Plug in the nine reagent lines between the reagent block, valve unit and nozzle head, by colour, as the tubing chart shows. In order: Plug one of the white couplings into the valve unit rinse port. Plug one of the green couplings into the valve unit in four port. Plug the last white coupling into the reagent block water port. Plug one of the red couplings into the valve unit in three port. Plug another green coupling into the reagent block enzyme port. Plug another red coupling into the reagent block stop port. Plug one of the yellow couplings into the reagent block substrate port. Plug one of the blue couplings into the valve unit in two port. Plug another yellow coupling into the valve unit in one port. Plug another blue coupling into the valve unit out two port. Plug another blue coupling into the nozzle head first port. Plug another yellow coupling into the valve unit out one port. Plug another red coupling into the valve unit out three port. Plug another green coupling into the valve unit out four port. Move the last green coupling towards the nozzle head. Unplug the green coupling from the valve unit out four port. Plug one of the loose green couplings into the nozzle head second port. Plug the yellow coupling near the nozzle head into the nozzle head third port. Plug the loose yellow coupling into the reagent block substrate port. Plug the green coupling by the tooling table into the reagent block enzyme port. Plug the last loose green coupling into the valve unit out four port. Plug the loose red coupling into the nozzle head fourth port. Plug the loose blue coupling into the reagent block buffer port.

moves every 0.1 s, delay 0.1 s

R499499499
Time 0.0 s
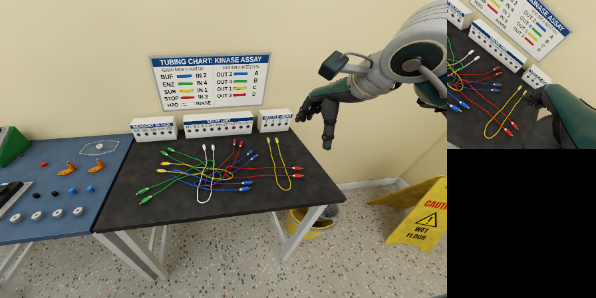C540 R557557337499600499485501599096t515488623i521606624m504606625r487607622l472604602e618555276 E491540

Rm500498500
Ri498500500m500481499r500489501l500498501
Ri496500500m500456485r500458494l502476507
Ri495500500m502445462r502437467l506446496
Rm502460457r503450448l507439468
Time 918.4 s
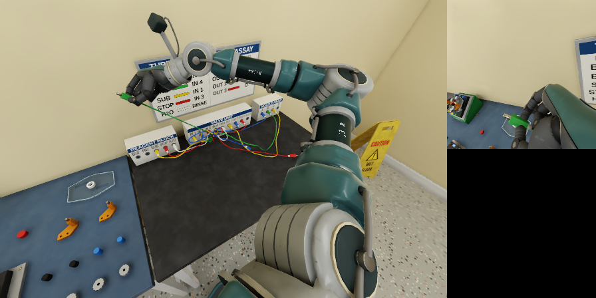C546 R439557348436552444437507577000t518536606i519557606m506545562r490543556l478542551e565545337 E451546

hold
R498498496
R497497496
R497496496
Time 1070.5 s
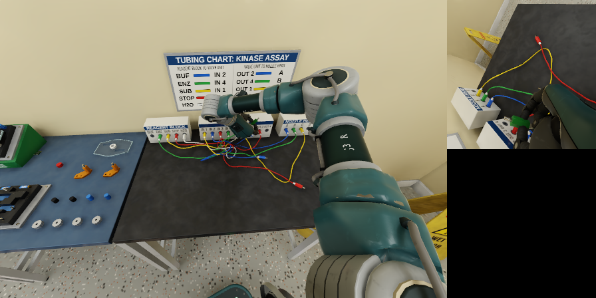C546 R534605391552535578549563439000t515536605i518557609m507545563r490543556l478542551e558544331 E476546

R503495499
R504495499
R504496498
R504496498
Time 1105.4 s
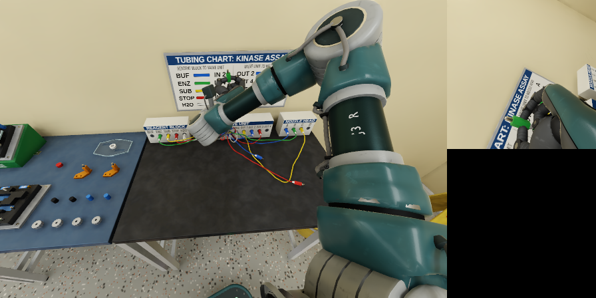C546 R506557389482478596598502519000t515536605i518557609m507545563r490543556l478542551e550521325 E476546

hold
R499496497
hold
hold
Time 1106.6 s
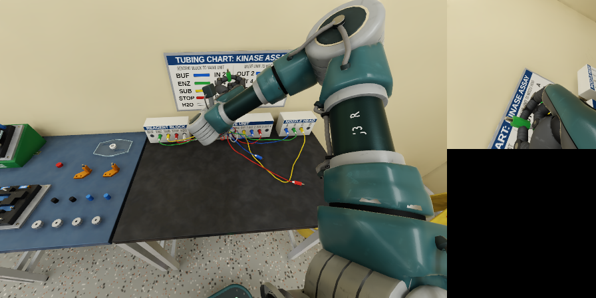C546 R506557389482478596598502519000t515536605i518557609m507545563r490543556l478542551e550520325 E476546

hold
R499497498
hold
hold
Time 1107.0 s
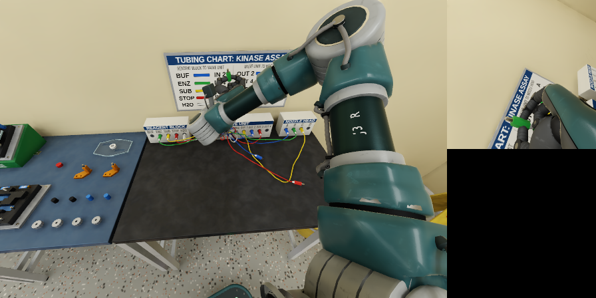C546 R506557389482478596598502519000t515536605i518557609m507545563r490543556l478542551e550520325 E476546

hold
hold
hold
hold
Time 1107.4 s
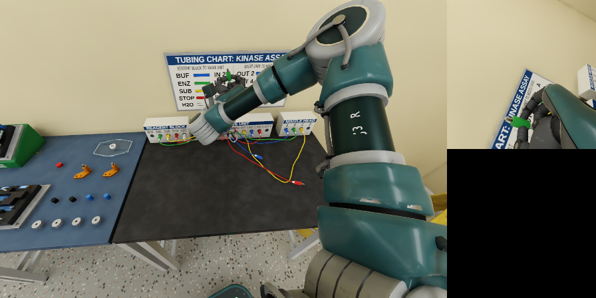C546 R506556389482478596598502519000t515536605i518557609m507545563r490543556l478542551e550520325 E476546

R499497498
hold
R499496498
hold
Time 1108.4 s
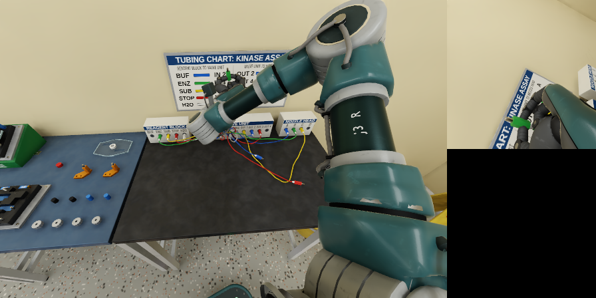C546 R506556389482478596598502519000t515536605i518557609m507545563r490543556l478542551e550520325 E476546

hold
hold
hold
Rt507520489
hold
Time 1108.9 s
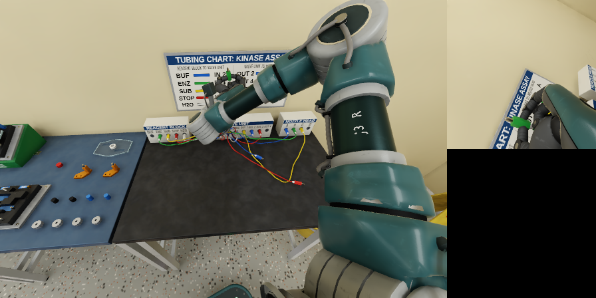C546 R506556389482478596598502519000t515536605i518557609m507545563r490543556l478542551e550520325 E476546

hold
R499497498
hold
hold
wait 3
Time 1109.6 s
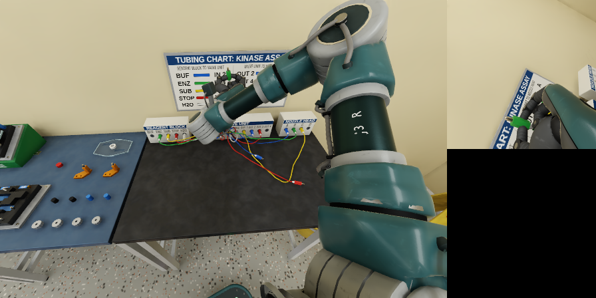C546 R506556389482478596598502519000t515536605i518557609m507545563r490543556l478542551e550520325 E476546

hold
hold
R499497498
hold
hold
R499497497
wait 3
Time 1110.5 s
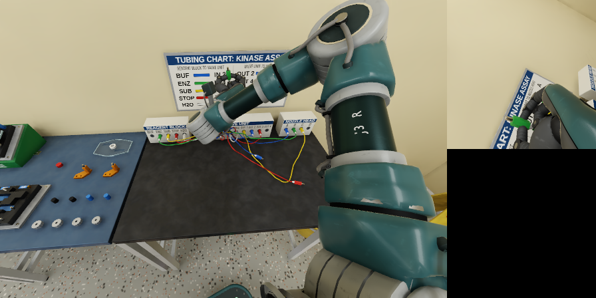C546 R506555389482478596598502519000t516536605i518557609m507545563r490543556l478542551e550520325 E476546

hold
hold
hold
hold
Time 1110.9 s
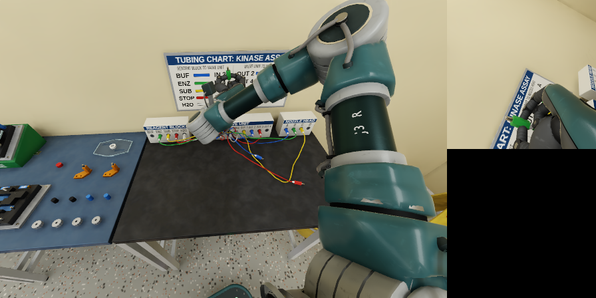C546 R506555389482478596598502519000t516536605i518557609m507545563r490543556l478542551e550520325 E476546

hold
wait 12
R500497498
hold
R499496498
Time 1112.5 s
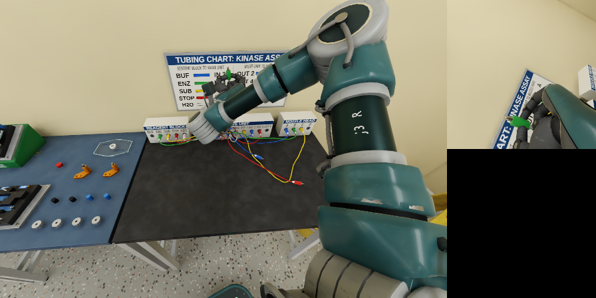C546 R506555389482478596598502519000t516536605i518557609m507545563r490543556l478542551e550519325 E476546

hold
hold
hold
hold
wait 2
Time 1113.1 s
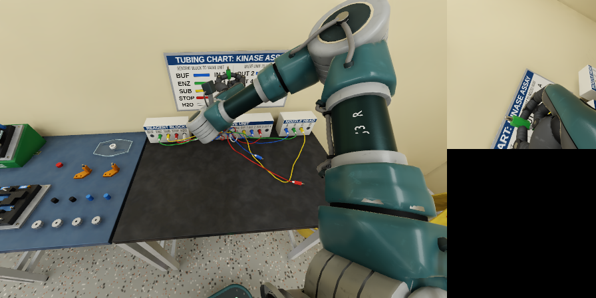C546 R506555389482478596598502519000t516536605i518557609m507545563r490543556l478542551e550519324 E476546

R499497497
hold
hold
hold
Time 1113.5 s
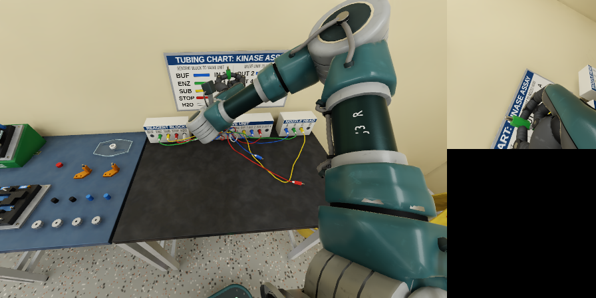C546 R506555389482478596598502519000t516536605i518557609m507545563r490543556l478542551e550519324 E476546

hold
R500497498
hold
hold
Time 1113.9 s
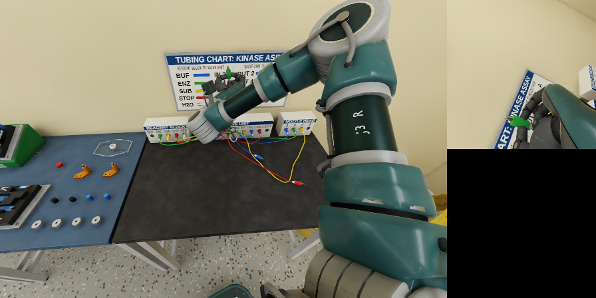C546 R506555389482478596598502519000t516536605i518557609m507545563r490543556l478542551e550519324 E476546

R499497498
hold
hold
hold
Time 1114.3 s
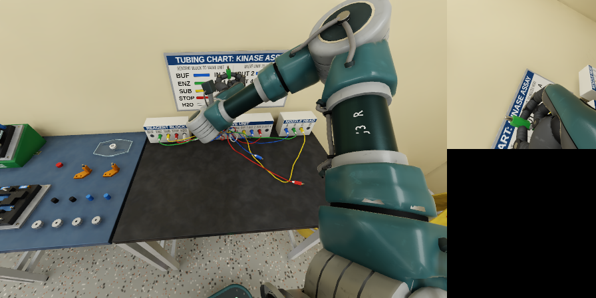C546 R506555389482478596598502519000t516536605i518557609m507545563r490543556l478542551e550519324 E476546

R499497497
hold
hold
R499496498
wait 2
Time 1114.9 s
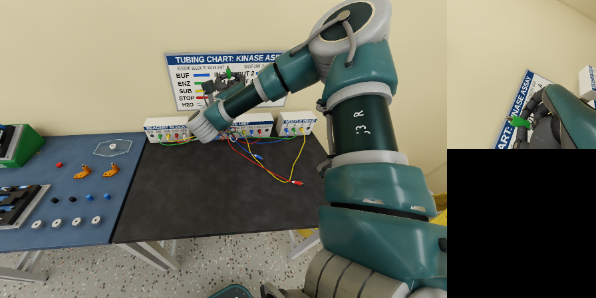C546 R506554389482478596598502519000t516536605i518557609m507545563r490543556l478542551e550519324 E476546

hold
hold
hold
hold
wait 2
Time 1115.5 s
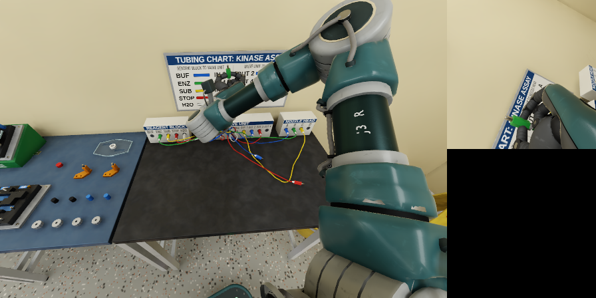C546 R506554389482478596598502519000t516536605i518557609m507545563r490543556l478542551e550519324 E476546

hold
hold
R499497498
R499496498
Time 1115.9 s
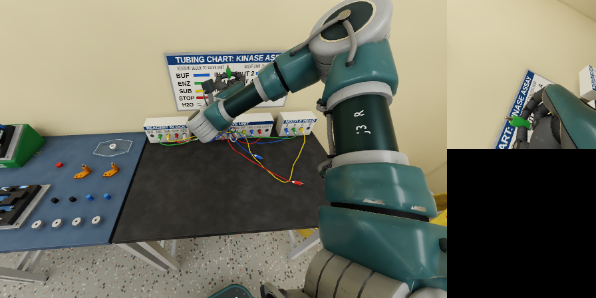C546 R506554389482478596598502519000t516536605i518557609m507545563r490543556l478542551e550519324 E476546

hold
R499496497
hold
hold
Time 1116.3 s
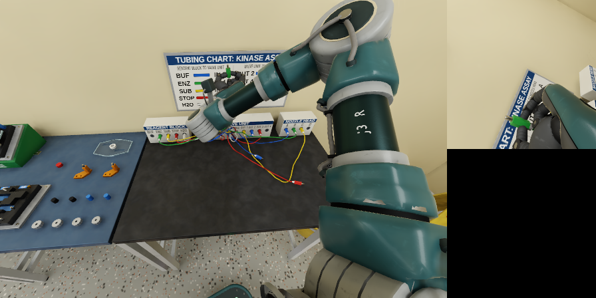C546 R506553389482478596598502519000t516536605i518557609m507545563r490543556l478542551e551518324 E476546

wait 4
R499497498
hold
hold
hold
R500497498
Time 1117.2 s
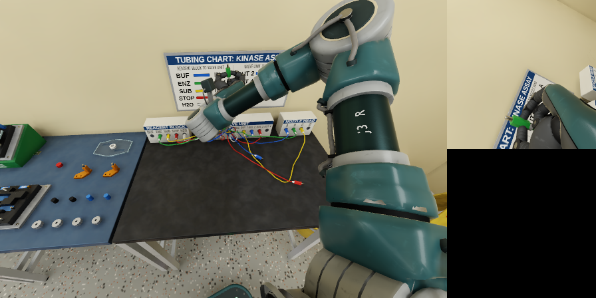C546 R506553389482478596598502519000t516536605i518557609m507545563r490543556l478542551e550518324 E476546

hold
R499496497
hold
hold
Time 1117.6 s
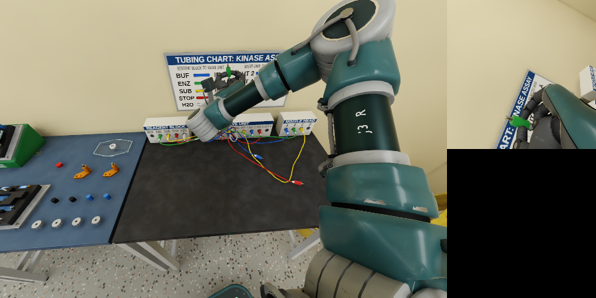C546 R506553389482478596598502519000t516536605i518557609m507545563r490543556l478542551e551518324 E476546

hold
hold
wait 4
R500497498
hold
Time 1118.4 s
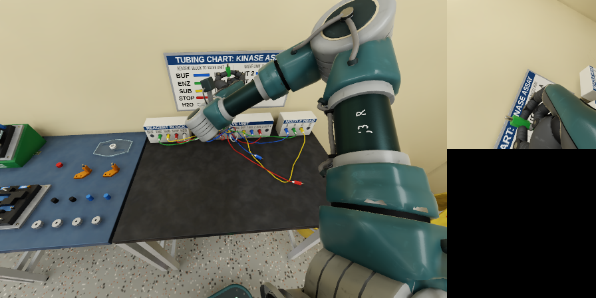C546 R506553389482478596598502519000t516536605i518557609m507545563r490543556l478542551e551518324 E476546

hold
hold
hold
hold
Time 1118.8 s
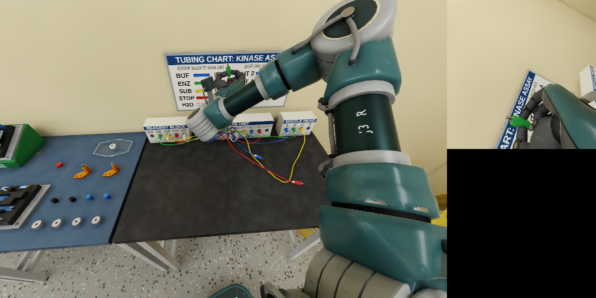C546 R506553389482478596598502519000t516536605i518557609m507545563r490543556l478542551e551518324 E476546

hold
hold
hold
hold
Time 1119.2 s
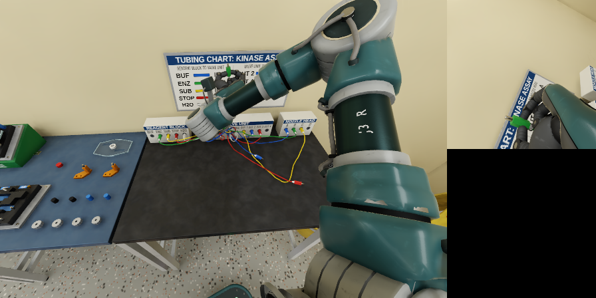C546 R506553389482478596598502519000t516536605i518557609m507545563r490543556l478542551e551518324 E476546

hold
hold
hold
hold
hold
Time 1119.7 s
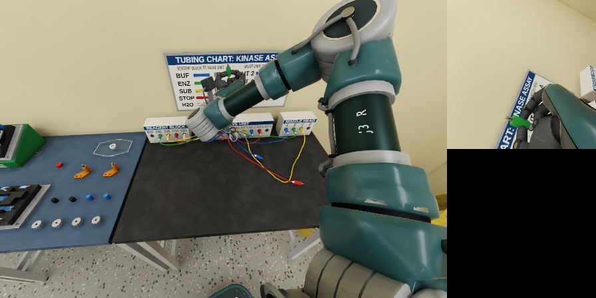C546 R506553389482478596598502519000t516536605i518557609m507545563r490543556l478542551e551518324 E476546

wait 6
R499497498
hold
R499496498
hold
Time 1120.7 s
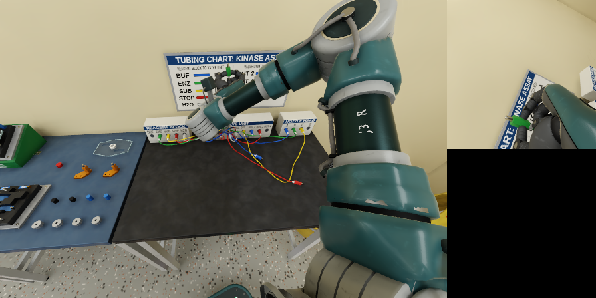C546 R506553389482478596598502519000t516536605i518557609m507545563r490543556l478542551e551518324 E476546

hold
R499497497
hold
hold
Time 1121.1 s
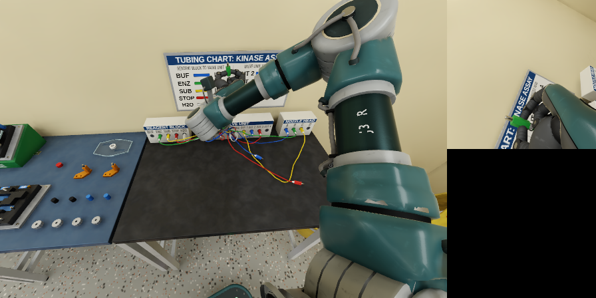C546 R506552389482478596598502519000t516536605i518557609m507545563r490543556l478542551e551518324 E476546

hold
hold
hold
hold
R499496498t505519490i505479484
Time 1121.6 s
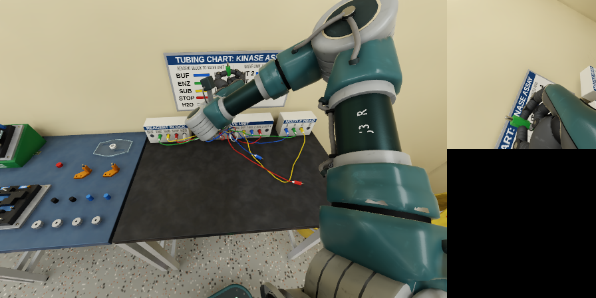C546 R506552389482478596598502519000t516536605i518557609m507545563r490543556l478542551e551518324 E476546

hold
hold
hold
hold
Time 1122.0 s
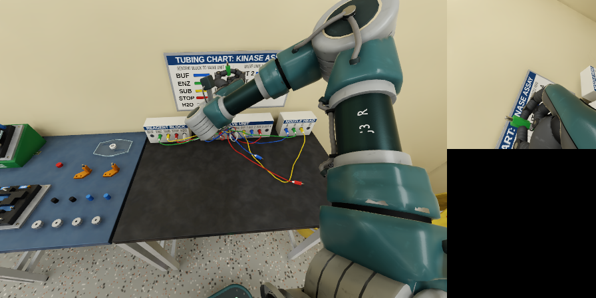C546 R505552389482478596598502519000t515536605i518557609m507545563r490543556l478542551e551518324 E476546

R500497497
hold
hold
R499497498
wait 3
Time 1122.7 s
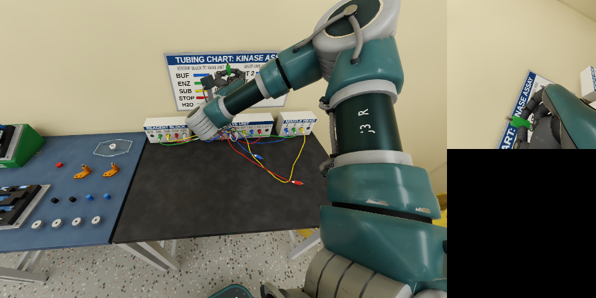C546 R506552389482478596598502519000t515536605i518557609m507545563r490543556l478542551e551518323 E476546

hold
hold
hold
R499497498
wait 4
R500497497
hold
R499496498
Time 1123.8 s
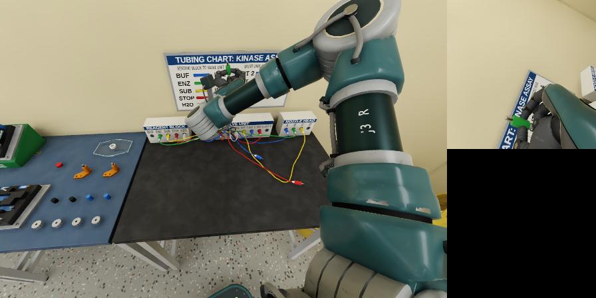C546 R506551389482478596598502519000t515536605i518557609m507545563r490543556l478542551e551517323 E476546

R499497498e498498499
hold
hold
hold
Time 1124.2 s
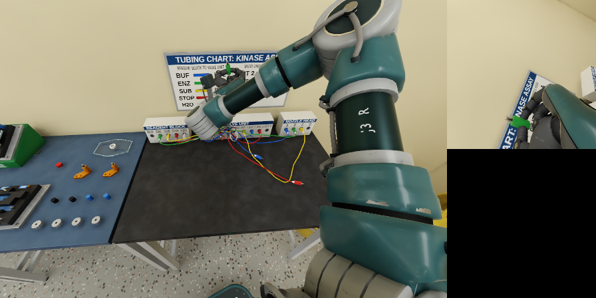C546 R506551389482478596598502519000t515536605i518557609m507545563r490543556l478542551e551517323 E476546

R500497498
hold
hold
hold
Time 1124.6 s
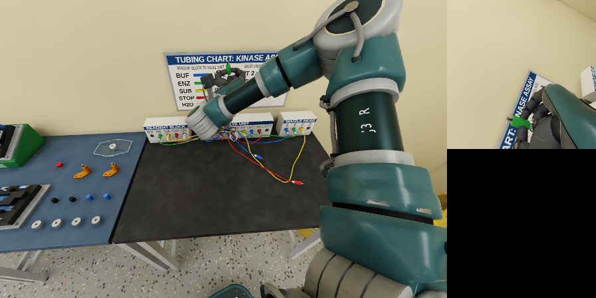C546 R506551389482478596598502519000t515536605i518557609m507545563r490543556l478542551e551517323 E476546

hold
hold
hold
R499497497
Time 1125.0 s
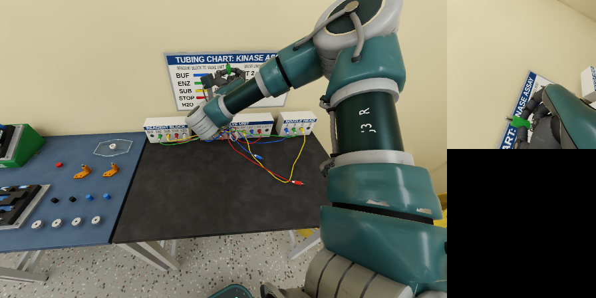C546 R506551389482478596598502519000t515536605i518557609m507545563r490543556l478542551e551517323 E476546

hold
hold
R499497498
hold
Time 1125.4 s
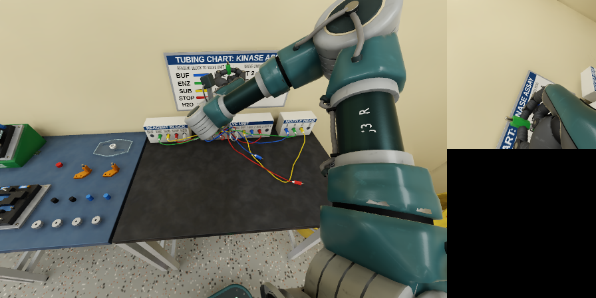C546 R506551389482478596598502519000t515536605i518557609m507545563r490543556l478542551e551516323 E476546

hold
hold
hold
hold
hold
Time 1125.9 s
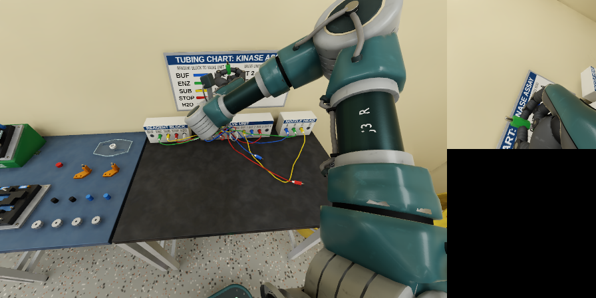C546 R506551389482478596598502519000t515536605i518557609m507545563r490543556l478542551e551516323 E476546

hold
hold
hold
hold
hold
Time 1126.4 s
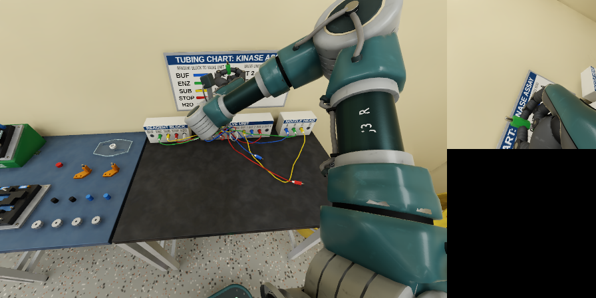C546 R506551389482478596598502519000t515536605i518557609m507545563r490543556l478542551e551516323 E476546

hold
hold
hold
hold
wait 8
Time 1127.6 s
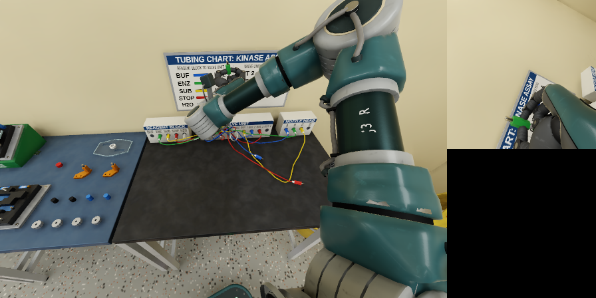C546 R506551389482478596598502519000t515536605i518557609m507545563r490543556l478542551e551516323 E476546

hold
hold
hold
hold
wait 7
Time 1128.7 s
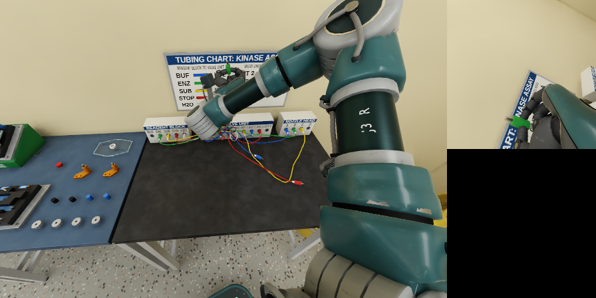C546 R506551389482478596598502519000t515536605i518557609m507545563r490543556l478542551e551516323 E476546

hold
hold
hold
hold
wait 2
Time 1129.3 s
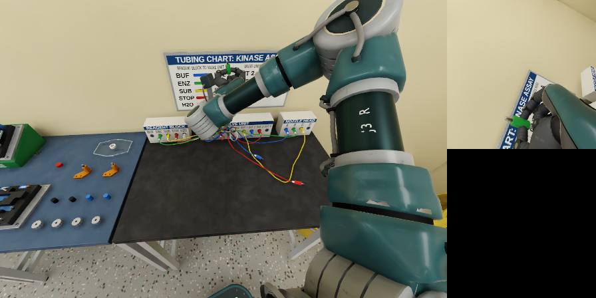C546 R506551389482478596598502519000t515536605i518557609m507545563r490543556l478542551e551516323 E476546

hold
hold
hold
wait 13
R499508498
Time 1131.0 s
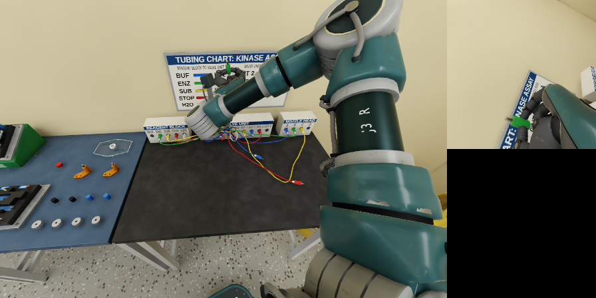C546 R506551389482478596598502519000t515536605i518557609m507545563r490543556l478542551e551516323 E476546

R501518498499501501500
R506522498498504504500
R513520498498508508500
R516518499497509510500
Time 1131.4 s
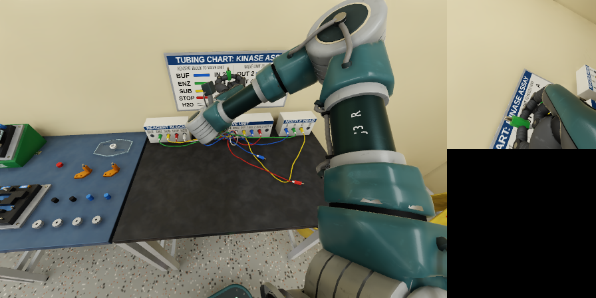C546 R508558389487478597599507515000t516536605i518557609m507545563r490543556l478542551e550522326 E476546

R516518499497510510500
R516518498497510510500e501513505
R516518498498510510500e500508503
R516517498498510510500e501508503
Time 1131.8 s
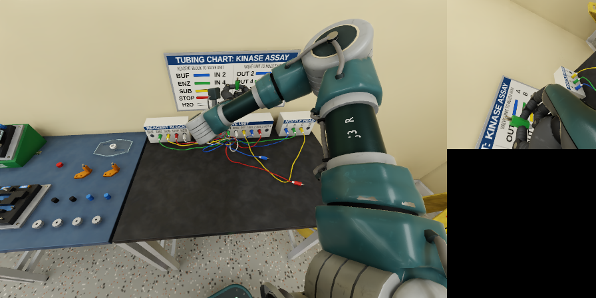C546 R515566389504482598598522500000t516536605i518557609m507545563r490543556l478542551e551527328 E476546

R515518498496509509500e505508502
R515518499492505507500e511506500
R514518499487501506500
R514517498484499505500
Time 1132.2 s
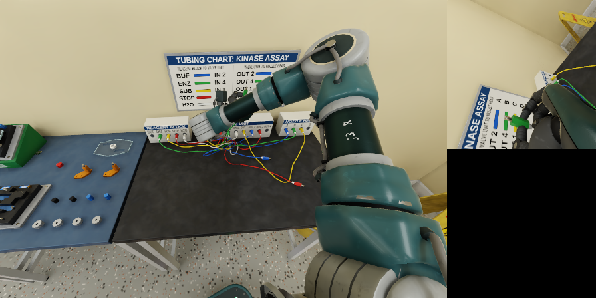C546 R523575389516491598594533488000t516536605i518557609m507545563r490543556l478542551e555530328 E476546

R514517499484499505500
R513518499484499505500
R513518499484499505500
R514518499484499505500
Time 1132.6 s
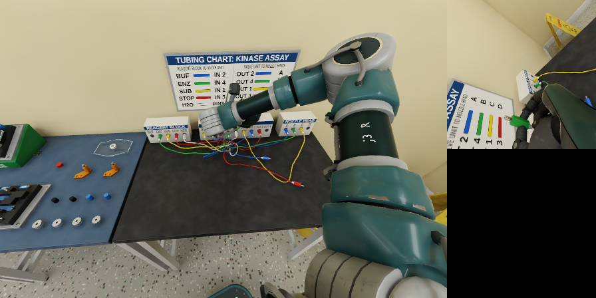C546 R529584389514516598591536481000t516536605i518557609m507545563r490543556l478542551e564531326 E476546

R514518500485499505500
R514518500485499505500
R513518499484499505500e520510494
R513519499485496504500e522516494
